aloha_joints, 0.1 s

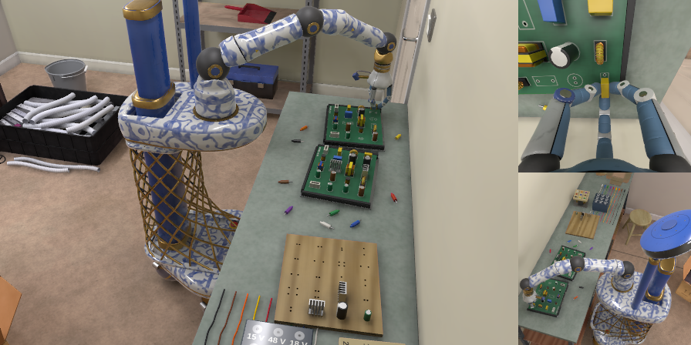R joints -25 63 9 53 -9 63 -30, 610 304 57, 2 1 -100, 46 89 2, 10, tips 0 -12 146, 12 7 146, -10 6 146. Torso joints 539. Base. Camera 525 -1349 940, -18 77 -61, 97 23 0
[-0.432, 1.106, 0.162, 0.928, -0.157, 1.096, -0.522, 0.07, 0.000, -0.012, 0.146, 0.012, 0.007, 0.146, -0.010, 0.006, 0.146, 0.539, 0.000, 0.000, 0.000]

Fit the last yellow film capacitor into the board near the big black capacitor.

[-0.428, 1.116, 0.164, 0.923, -0.153, 1.098, -0.523, 0.00, 0.001, -0.005, 0.142, 0.004, 0.001, 0.142, -0.004, 0.002, 0.143, 0.539, 0.000, 0.000, 0.000]
